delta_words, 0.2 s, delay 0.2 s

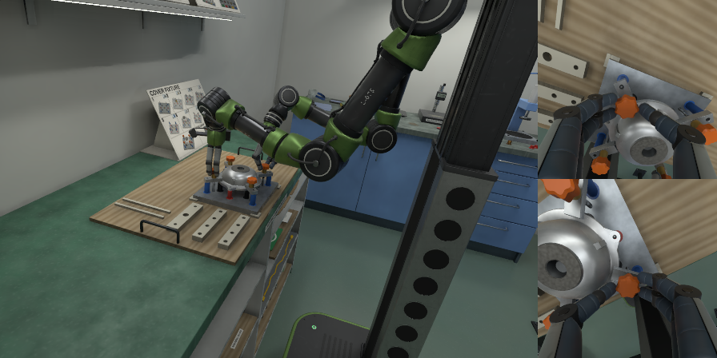R 41 449 1096, 1 100 1, 66 -1 75, 28, tips 0 -23 144, 12 22 146, -12 22 147. L -122 448 1014, 0 100 -1, 3 1 100, 28, tips 0 24 144, 12 -22 146, -12 -21 147. Base. Camera 560, 5 41 91, 99 -12 0

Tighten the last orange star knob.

R right 0 tipnear 1 ccw 42 close 13t500510497i500490497m500490497 L left 1 away 1 tipaway 1 ccw 41 tipleft 1 close 13t500490497i500510497m500510497 B500500500
